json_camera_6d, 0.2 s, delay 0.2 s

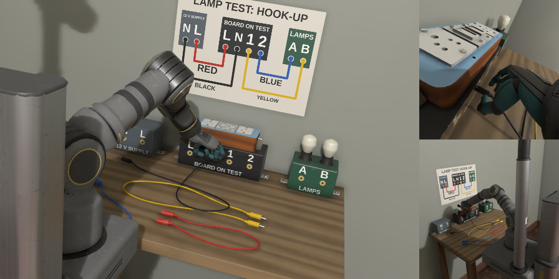R -4 57 1414, -4 71 70, 95 25 -19, 14, tips 14 20 90, 14 58 91, 5 36 59. Base. Camera 596, 13 -93 -35
{"arm": {"position": [-0.004, 0.057, 1.414], "rotation": [0.305, -0.659, 0.687, 0.951, 0.245, -0.188], "gripper": 0.014, "thumb": [0.014, 0.020, 0.090], "index": [0.014, 0.058, 0.091], "middle": [0.005, 0.036, 0.059]}, "base": [0.000, 0.000, 0.000]}

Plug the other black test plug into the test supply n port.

{"arm": {"position": [-0.002, 0.033, 1.392], "rotation": [0.306, -0.658, 0.688, 0.951, 0.245, -0.188], "gripper": 0.014, "thumb": [0.014, 0.020, 0.090], "index": [0.014, 0.058, 0.091], "middle": [0.005, 0.036, 0.062]}, "base": [0.000, 0.000, 0.000]}
